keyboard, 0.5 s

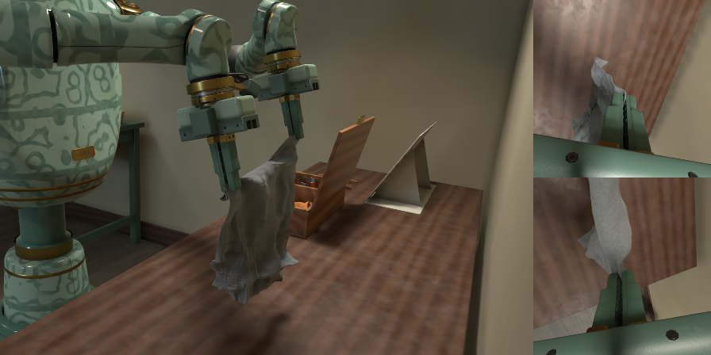R -41 200 655, 25 96 -13, 86 -28 -43, 3. L 67 158 870, 25 96 -14, 86 -29 -42, 2. Base. Camera 516, 2 28 96, 100 -7 0

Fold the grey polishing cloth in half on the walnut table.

R> d1 r2 s2 L> d1 r2 s1 l1 x1
